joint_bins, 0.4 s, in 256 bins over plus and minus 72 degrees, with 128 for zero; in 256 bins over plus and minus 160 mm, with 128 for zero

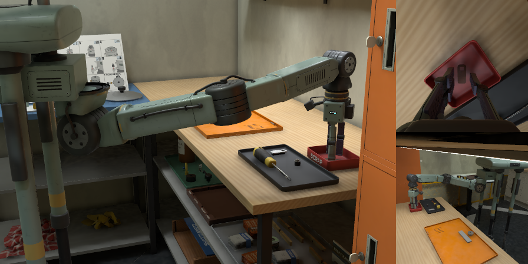R joints 20 102 -89 52 -81 98 -117, 888 73 34, 0 0 -100, -50 -87 0, 34. Torso joints 491. Base. Camera 407 -1175 482, 8 95 -29, 100 -9 -2

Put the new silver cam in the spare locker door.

128 132 130 128 130 133 124 71 128 128 128 128
